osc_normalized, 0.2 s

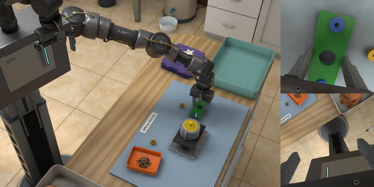R 315 38 1473, 0 0 -100, 0 -100 0, 110. L 496 664 880, 0 0 -100, -95 -31 0, 55. Base. Camera 1213 -418 2281, -51 47 -72, 69 73 -1

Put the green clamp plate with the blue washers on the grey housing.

[0.000, 0.000, 0.000, 0.000, 0.000, 0.000, -1.00, -0.001, 0.001, 0.150, 0.000, 0.000, 0.000, 0.18, 0.000, 0.000, 0.000]
